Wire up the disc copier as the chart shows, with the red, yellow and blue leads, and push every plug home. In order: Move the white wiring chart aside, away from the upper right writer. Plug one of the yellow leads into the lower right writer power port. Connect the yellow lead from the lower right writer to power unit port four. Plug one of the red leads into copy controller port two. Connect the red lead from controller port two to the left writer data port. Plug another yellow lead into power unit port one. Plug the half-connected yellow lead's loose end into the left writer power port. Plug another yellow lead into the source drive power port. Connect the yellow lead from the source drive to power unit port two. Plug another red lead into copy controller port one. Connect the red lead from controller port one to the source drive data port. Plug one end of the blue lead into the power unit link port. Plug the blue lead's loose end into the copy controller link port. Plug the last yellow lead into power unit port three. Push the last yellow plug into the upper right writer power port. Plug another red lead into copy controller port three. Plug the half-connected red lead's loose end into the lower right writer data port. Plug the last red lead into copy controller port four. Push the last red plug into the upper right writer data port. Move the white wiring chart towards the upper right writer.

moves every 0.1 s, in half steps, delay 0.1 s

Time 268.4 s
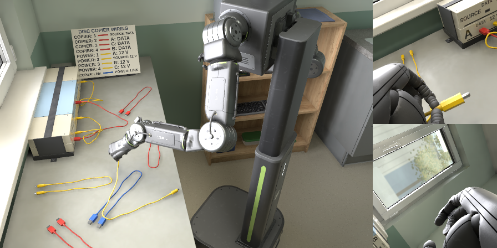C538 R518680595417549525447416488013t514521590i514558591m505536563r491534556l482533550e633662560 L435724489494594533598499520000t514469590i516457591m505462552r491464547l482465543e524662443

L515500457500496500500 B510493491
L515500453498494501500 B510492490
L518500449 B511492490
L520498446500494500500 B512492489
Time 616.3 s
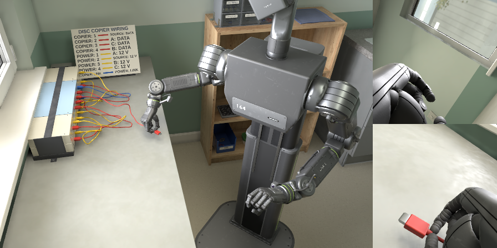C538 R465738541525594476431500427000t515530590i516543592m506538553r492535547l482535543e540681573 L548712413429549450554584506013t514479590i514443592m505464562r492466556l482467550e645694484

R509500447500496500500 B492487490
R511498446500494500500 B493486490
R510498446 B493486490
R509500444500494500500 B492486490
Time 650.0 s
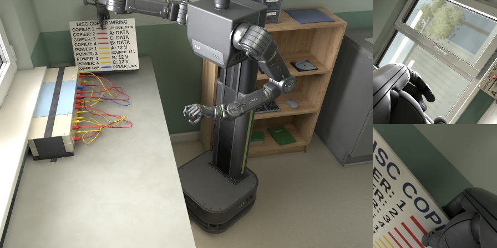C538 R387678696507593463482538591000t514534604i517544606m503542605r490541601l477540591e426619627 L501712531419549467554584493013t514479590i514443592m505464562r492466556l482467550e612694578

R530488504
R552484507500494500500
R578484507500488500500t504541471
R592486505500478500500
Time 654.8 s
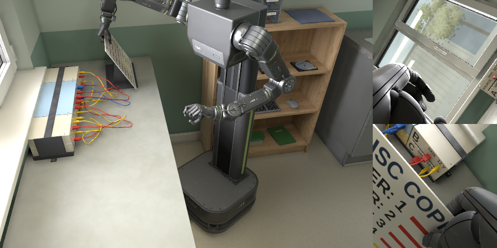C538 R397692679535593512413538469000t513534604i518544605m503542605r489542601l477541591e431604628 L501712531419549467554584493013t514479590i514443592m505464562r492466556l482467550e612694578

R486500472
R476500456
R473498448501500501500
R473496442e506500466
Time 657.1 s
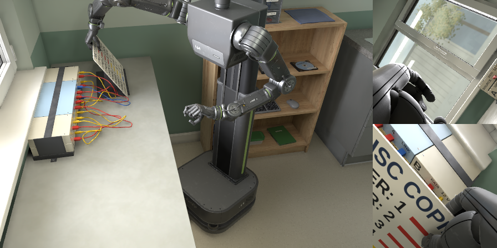C538 R386693658535593513413538468000t513532605i518545606m503543606r489543602l477542592e432607615 L501712531419549467554584493013t514479590i514443592m505464562r492466556l482467550e612694578

R494476497t500499499i500502499m500502499r500503500l500502500
R489462494t500497500i500504500m500505500r500505500l500505500
R483446491t500491500i500510500m500511500r500509500l500511500
R480434491t500487501i499514500m500515500r500513500l500514500
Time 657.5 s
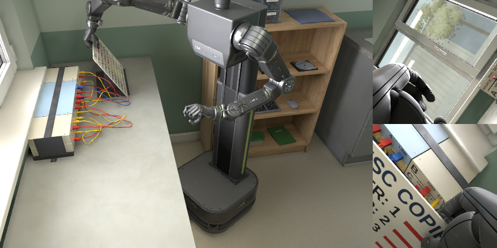C538 R384688658535593513413537468006t513530604i518549605m502548605r489547602l477546592e433606614 L501712531419549467554584493013t514479590i514443592m505464562r492466556l482467550e612694578

R476426490t500487500i499513500m501514500l500514500e511476500
R476424490m501508500r500510500l500510500
R482442493i500503500l500507500
R493468496l500504500
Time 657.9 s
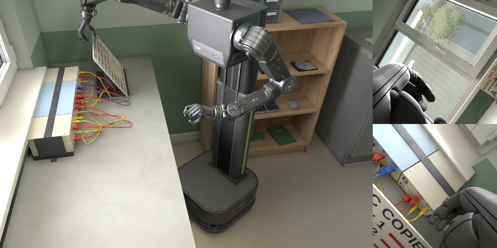C538 R379675656535593513413537468034t513516604i517563605m503563605r489561602l477562592e435602614 L501712531419549467554584493013t514479590i514443592m505464562r492466556l482467550e612695578

hold
hold
hold
hold
R511494480494502503500t500498500i500502500m500502500r500502500l500502500
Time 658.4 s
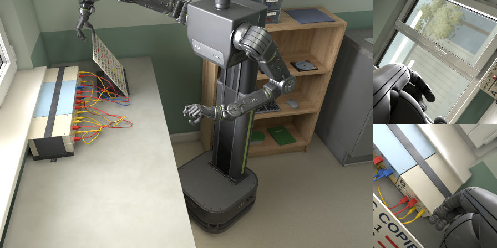C538 R378673656535593513413538468035t513515604i518563605m503563605r489563602l477565592e435602614 L501712531419549467554584493013t514479590i514443592m505464562r492466556l482467550e612695578

R524492459487504507500t500493500i500507500m500508500r500508500l500508500
R545490435480506511500t500488500i500513500m500513500r500513500l500512499
R564490422477508514500t500489500e551442463
R577494415473508515500r500506500
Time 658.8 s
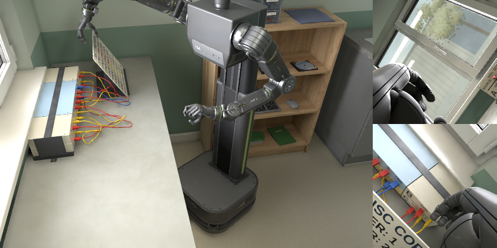C538 R383673648531595504410530468054t513507604i518573606m503573605r489573602l477576591e439598610 L501712531419549467554584493013t514479590i514443592m505464562r492466556l482467550e612695578

R582498418473510515500
R585502421472510514500l500501500
R587506423472510514500
R588514424472508514500e548460489
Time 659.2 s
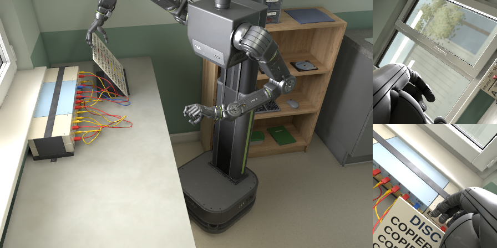C538 R397673632520597486406515470062t513502604i518576605m503576605r489576602l477578591e450587604 L501712531419549467554584493013t514479590i514443592m505464562r492466556l482467550e612694578

R585520430472508514500e540460509
R570526445476506513500e518468527
R550530462482506510500e500486528
R528522480
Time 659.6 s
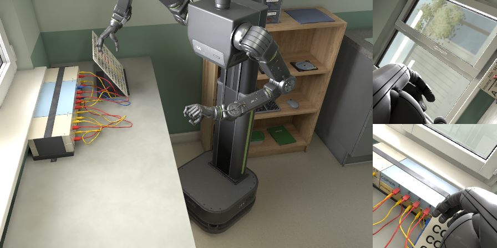C538 R411676619510595470404502473062t513502604i518576605m503576605r489576602l477577591e457580604 L501712531419549467554584493013t514479590i514443592m505464562r492466556l482467550e612695578

R511512492
R503502497497500500500
hold
hold
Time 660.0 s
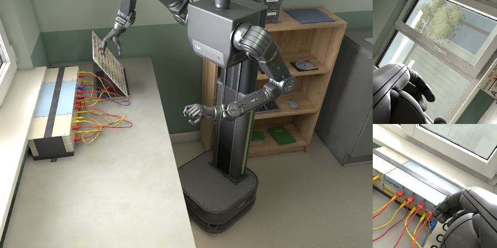C538 R413679617508594467403500474062t513502604i518576605m503576605r489576602l477577591e456579605 L501712531419549467554584493013t514479590i514443592m505464562r492466556l482467550e612694578

hold
hold
hold
hold
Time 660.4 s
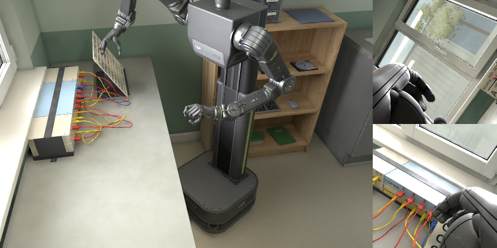C538 R413679617508594467403500474062t513502604i518576605m503576605r489576602l477577591e456579606 L501712531419549467554584493013t514479590i514443592m505464562r492466556l482467550e612694578

hold
hold
hold
hold
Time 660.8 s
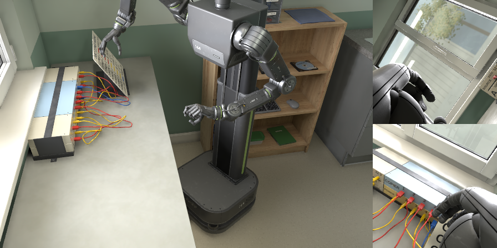C538 R413679617508594467403500474062t513502604i518576605m503576605r489576602l477577591e456579606 L501712531419549467554584493013t514479590i514443592m505464562r492466556l482467550e612694578

done
